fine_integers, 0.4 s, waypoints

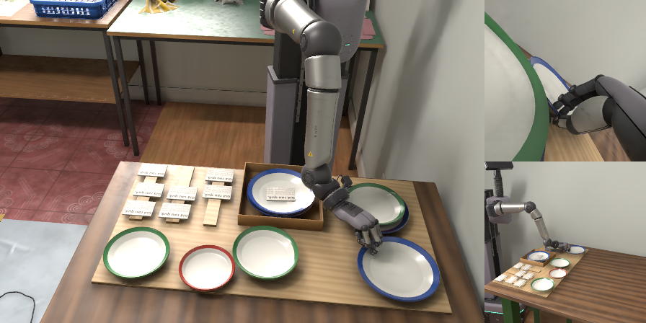R 622 -56 26, 43 25 -87, 76 43 49, 5, tips 12 31 105, 20 48 106, 5 48 105, -8 34 56. Base. Camera 1228 -450 796, -77 13 -62, 16 99 1
62172,-5595,2595,14153,24321,6450,487,1244,3080,10492,1997,4830,10555,519,4825,10527,-838,3397,5597,0,0,0

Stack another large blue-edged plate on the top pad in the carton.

62355,-5533,2613,14144,24309,6455,0,1438,5058,9652,1854,3903,10237,436,3916,10119,-838,3397,5297,5,1,0
